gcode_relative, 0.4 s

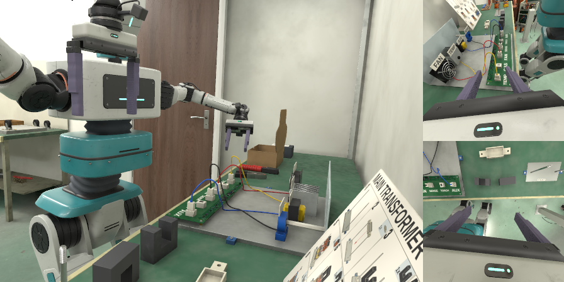R 304 -215 330, 0 0 -100, 0 -100 0, 128. L 269 482 158, 30 -76 -57, -93 -37 0, 70. Base. Camera 830 -628 364, -52 84 -15, 85 53 4

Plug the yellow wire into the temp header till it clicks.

T2 G91 G1 X-0.1 Y0.2 Z9.6 A0.5 B0.1 C0.3 S69.7
